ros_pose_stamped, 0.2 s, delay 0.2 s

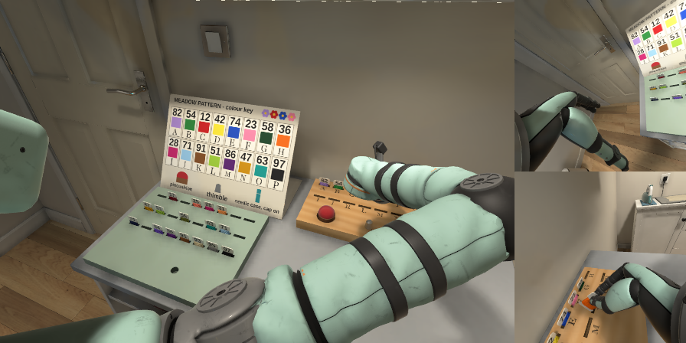R 451 -662 116, 69 -32 -65, -60 -76 -26, 0, tips 13 35 104, 14 43 105, 5 38 53. L 446 123 344, 0 1 -100, -98 -19 0, 81, tips 13 10 103, 18 -89 104, 3 -90 105. Base. Camera -72 -242 639, 80 -12 -59, -18 -98 -5
right_pose: {position: {x: 0.4506, y: -0.6617, z: 0.1156}, orientation: {x: 0.840, y: -0.347, z: 0.417, w: 0.018}}
right_gripper: {position: 0.0000}
right_thumb: {thumb_x: 0.0128, thumb_y: 0.0352, thumb_z: 0.1036}
right_index: {index_x: 0.0143, index_y: 0.0432, index_z: 0.1046}
right_middle: {middle_x: 0.0055, middle_y: 0.0378, middle_z: 0.0527}
left_pose: {position: {x: 0.4464, y: 0.1228, z: 0.3444}, orientation: {x: -0.770, y: 0.638, z: 0.001, w: 0.002}}
left_gripper: {position: 0.0806}
left_thumb: {thumb_x: 0.0127, thumb_y: 0.0103, thumb_z: 0.1033}
left_index: {index_x: 0.0178, index_y: -0.0890, index_z: 0.1043}
left_middle: {middle_x: 0.0034, middle_y: -0.0895, middle_z: 0.1053}
base: {forward: 0.0000, left: 0.0000, turn_left: 0.000}

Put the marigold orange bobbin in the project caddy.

right_pose: {position: {x: 0.4522, y: -0.6829, z: 0.1162}, orientation: {x: 0.895, y: -0.228, z: 0.383, w: 0.025}}
right_thumb: {thumb_x: 0.0180, thumb_y: 0.0493, thumb_z: 0.0975}
right_index: {index_x: 0.0170, index_y: 0.0302, index_z: 0.0986}
right_middle: {middle_x: 0.0055, middle_y: 0.0373, middle_z: 0.0529}
left_pose: {position: {x: 0.4464, y: 0.1229, z: 0.3444}, orientation: {x: -0.770, y: 0.638, z: 0.001, w: 0.002}}
